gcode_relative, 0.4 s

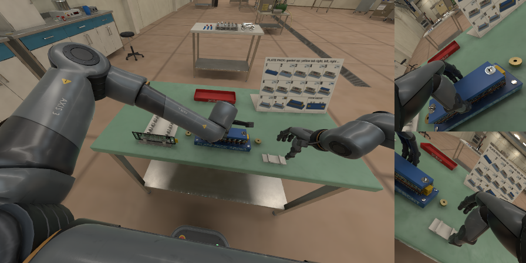R 480 -298 97, 2 7 -100, 100 1 2, 68, tips 16 4 124, 27 89 125, 6 89 124, -16 89 121. L 549 -58 80, 1 -7 -100, -100 3 -1, 62, tips 17 -7 124, 27 -86 125, 6 -86 125, -16 -87 121. Base. Camera 127 11 542, 65 9 -75, 14 -99 0

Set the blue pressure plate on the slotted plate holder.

T2 G91 G1 X0.0 Y0.0 Z0.0 A0.0 B0.0 C0.0 S40.4
T2 M100 (thumb) 0.0 1.2 0.0
T2 M100 (index) -0.4 6.2 0.0
T2 M100 (middle) 0.0 6.2 0.0
T2 M100 (ring) 0.3 6.5 0.0
